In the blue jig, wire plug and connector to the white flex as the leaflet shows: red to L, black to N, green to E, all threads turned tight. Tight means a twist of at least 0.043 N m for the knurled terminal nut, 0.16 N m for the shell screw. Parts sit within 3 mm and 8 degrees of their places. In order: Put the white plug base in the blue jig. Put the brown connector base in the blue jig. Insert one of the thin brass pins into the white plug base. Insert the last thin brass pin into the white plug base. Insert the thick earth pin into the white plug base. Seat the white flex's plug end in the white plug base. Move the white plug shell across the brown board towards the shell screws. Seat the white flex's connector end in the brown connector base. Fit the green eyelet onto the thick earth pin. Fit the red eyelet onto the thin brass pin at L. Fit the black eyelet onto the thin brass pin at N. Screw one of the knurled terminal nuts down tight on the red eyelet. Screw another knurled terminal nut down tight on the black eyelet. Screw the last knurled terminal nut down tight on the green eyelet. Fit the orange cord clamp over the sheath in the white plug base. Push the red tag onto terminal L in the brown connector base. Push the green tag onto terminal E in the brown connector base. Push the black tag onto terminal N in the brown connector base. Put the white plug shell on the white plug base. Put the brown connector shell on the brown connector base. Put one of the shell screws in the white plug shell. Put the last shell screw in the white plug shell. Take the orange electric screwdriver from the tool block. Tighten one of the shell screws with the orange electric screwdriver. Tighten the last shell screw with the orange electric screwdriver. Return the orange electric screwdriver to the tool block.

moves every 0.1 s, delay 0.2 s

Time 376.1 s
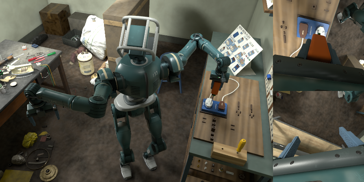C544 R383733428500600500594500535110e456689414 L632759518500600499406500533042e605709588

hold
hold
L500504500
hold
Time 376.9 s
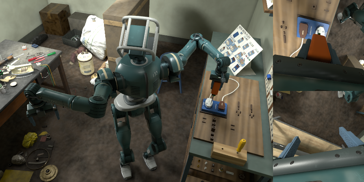C544 R383733428500600500594500535110e456689414 L631759518500600499406500533042e605709588

L500503500
hold
hold
hold
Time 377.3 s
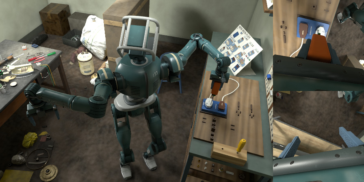C544 R383733428500600500594500535110e456689414 L632759518500600499406500533042e605709588

hold
L500503500
hold
hold
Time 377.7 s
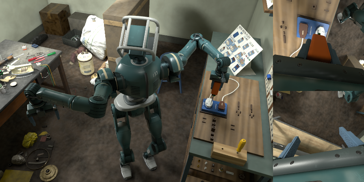C544 R383733428500600500594500535110e456689414 L632760518500600499406500533042e605709588

hold
L500504500
hold
hold
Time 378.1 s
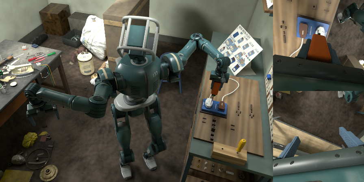C544 R383733428500600500594500535110e456689414 L632760518500600499405500532042e605709589

hold
hold
L501503500
hold
hold
L500504500
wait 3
L501503500
